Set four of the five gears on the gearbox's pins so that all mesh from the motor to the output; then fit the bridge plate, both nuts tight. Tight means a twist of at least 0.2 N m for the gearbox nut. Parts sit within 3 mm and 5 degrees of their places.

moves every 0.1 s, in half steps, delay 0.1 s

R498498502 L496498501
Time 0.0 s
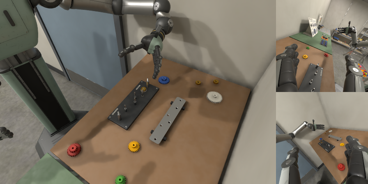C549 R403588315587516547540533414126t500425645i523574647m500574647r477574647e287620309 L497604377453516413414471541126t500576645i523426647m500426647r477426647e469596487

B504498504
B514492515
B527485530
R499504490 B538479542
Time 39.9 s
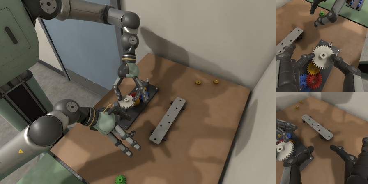C549 R485641331572567520526500403044t500468645i523602629m500530647r477602629e378627279 L482643366492574433401500512042t500532644i523422645m500472646r477416643e454604478

hold
hold
hold
L496502497500502500500
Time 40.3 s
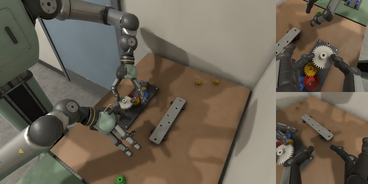C549 R485641331572567520526500403044t500468645i523602629m500530647r477602629e378627279 L480643366491574433401500513042t500532644i523422645m500472646r477416643e454605478

L495508495502504498500
L495508495502504498500
L496506497
L498506500
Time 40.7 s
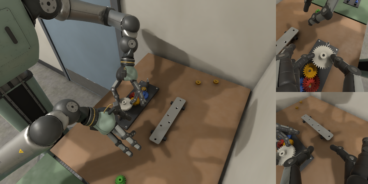C549 R485641331572567520526500403044t500468645i523602629m500530647r477602629e378627279 L480645365490575434401500516042t500532644i523422645m500472646r477416643e455606476

L498508502
L496512501
L496514499
L496516499
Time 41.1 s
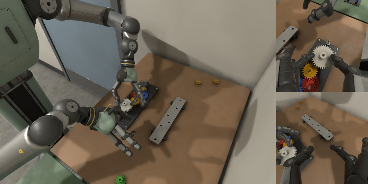C549 R485640331572567520526500403044t500468645i523602629m500530647r477602629e378627279 L480648366490575434401500516042t500532644i523422645m500472646r477416643e454606477

L496514499
L496512499
L496512499
L496510499
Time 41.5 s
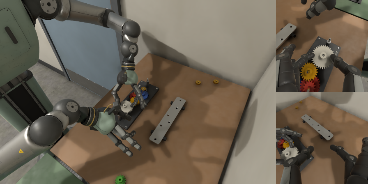C549 R485640331572567520526500403044t500468645i523602629m500530647r477602629e378627279 L480651366490575434401500516042t500532644i523422645m500472646r477416643e453608476

L496508499
L496504499
hold
hold
Lt500490498i500498499m500516495r500497498
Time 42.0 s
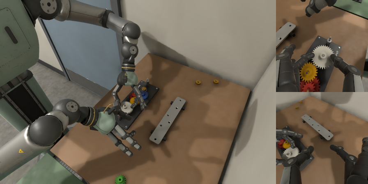C549 R485640331572567520526500403044t500468645i523602629m500530647r477602629e378627279 L480653366490574434401501516042t500532644i523422645m500472646r477416643e452608476

Lt500497499i500488494m500506498r500490493
Lt500504500i500485492m500495500r500483488
Lt500507501i500481488m500491501r500484489
Lt500509501i500484489m500490501
Lt500508501m500490501r500496497
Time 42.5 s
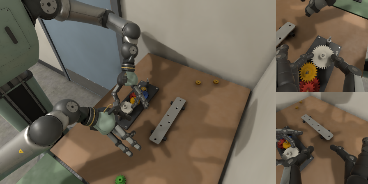C549 R485641331572567520526500403044t500468645i523602629m500530647r477602629e378627279 L480653366490574434401500516049t500534644i523406636m500468646r477404635e452608476

Lt500507500i500494495m500493500r500495495
Lt500505500m500496500
Lm500501500r500497497
L498498500t500499500m500503500r500498498
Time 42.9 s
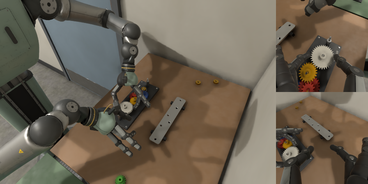C549 R485641331572567520526500403044t500468645i523602629m500530647r477602629e378627279 L480653365490575434401500516065t500542645i523398629m500459647r477401632e452608476

Lt500497500
hold
L498490500t500495500i500501501m500507499
L500476500t500490499i500506505m500517497r500499499
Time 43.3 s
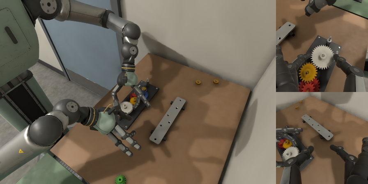C549 R485640331572567520526500403044t500468645i523602629m500530647r477602629e378627279 L480653365490575434401500516061t500540645i523397629m500462647r477402633e452608476

L504466499t500499500i500500501m500500501r500496496
L513464494i500499499m500495501r500496496e524484491
L513474494r500493494e521482493
L507486497e512488498
